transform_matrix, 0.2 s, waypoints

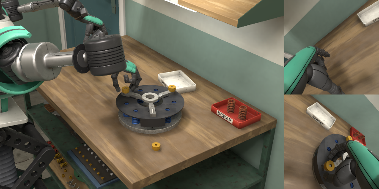R 425 -176 96, -2 -2 -100, 98 -20 -2, 36, tips 15 21 124, 24 72 125, 6 72 125, -10 40 62, -21 39 57. L 485 155 146, 0 -1 -100, -100 0 0, 72, tips 16 13 123, 15 -106 124, 6 -43 74, -10 -40 66, -22 -39 59. Base. Camera -248 -1308 796, 48 73 -48, 83 -55 0
right matrix: 0.204 0.979 -0.022 0.425 0.979 -0.204 -0.015 -0.176 -0.019 -0.018 -1.000 0.096; gripper: 0.036; thumb: 0.015 0.021 0.124; index: 0.024 0.072 0.125; middle: 0.006 0.072 0.125; ring: -0.010 0.040 0.062; little: -0.021 0.039 0.057
left matrix: 0.001 -1.000 0.003 0.485 -1.000 -0.001 -0.007 0.155 0.007 -0.003 -1.000 0.146; gripper: 0.072; thumb: 0.016 0.013 0.123; index: 0.015 -0.106 0.124; middle: 0.006 -0.043 0.074; ring: -0.010 -0.040 0.066; little: -0.022 -0.039 0.059
base: 0.000 0.000 0.000

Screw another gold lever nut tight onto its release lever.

right matrix: -0.275 0.961 -0.022 0.425 0.961 0.275 -0.007 -0.176 -0.001 -0.023 -1.000 0.095; index: 0.023 0.072 0.125; ring: -0.010 0.040 0.064; little: -0.021 0.039 0.059
left matrix: 0.000 -1.000 0.001 0.485 -1.000 0.000 -0.011 0.155 0.011 -0.001 -1.000 0.147; gripper: 0.071; index: 0.016 -0.106 0.124; ring: -0.010 -0.040 0.065
